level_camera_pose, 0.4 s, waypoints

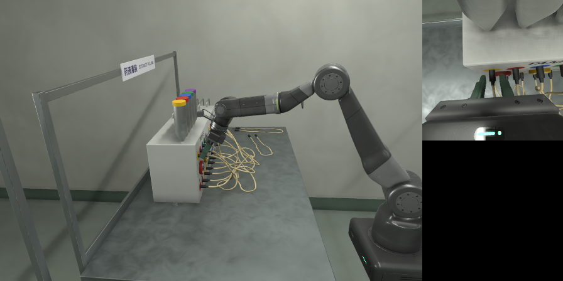R -52 471 1092, -48 87 7, 12 -1 99, 30. Base. Camera 686, -2 36 93, 100 5 0
R487618523452587507512499599030 B500500500

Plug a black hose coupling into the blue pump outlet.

R523608509466594505512499599030
